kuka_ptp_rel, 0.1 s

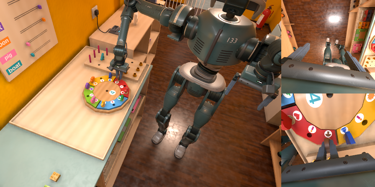R joints 75 97 -115 116 -109 54 10, 253 -458 70, 1 0 -100, 26 -97 0, 11. L joints 120 52 -90 116 -62 103 -113, 358 201 437, 0 0 -100, 0 -100 0, 110. Torso joints 488. Base. Camera 950 80 911, -59 -31 -75, -55 83 10

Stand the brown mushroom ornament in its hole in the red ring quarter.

R: PTP_REL {A1 -0.06, A2 -0.12, A3 -0.08, A4 -0.14, A5 0.00, A6 -0.15, A7 0.01}
R: GRIP(0.2)
L: PTP_REL {A1 -0.01, A2 -0.05, A3 -0.01, A4 -0.03, A5 0.00, A6 0.00, A7 0.01}
